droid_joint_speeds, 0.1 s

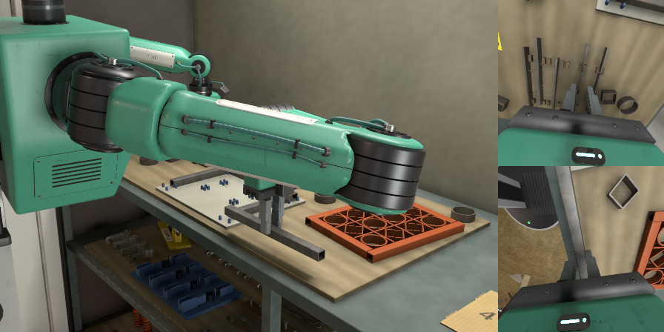R joints 79 54 -93 133 -102 86 -19, 403 -201 934, -1 0 -100, 99 15 -1, 19. L joints 91 65 -102 100 -92 79 -47, 569 414 944, 1 1 -100, -99 -13 -1, 20. Torso joints 664. Base. Camera -190 -1064 1422, 50 80 -33, 85 -53 1

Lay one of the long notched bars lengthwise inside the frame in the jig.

[0.04, -0.15, 0.04, -0.01, 0.06, 0.06, 0.12, 1.00, -0.06, 0.01, -0.02, -0.03, -0.03, -0.07, -0.04, 0.82, 0.000, 0.000, 0.000, 0.00]
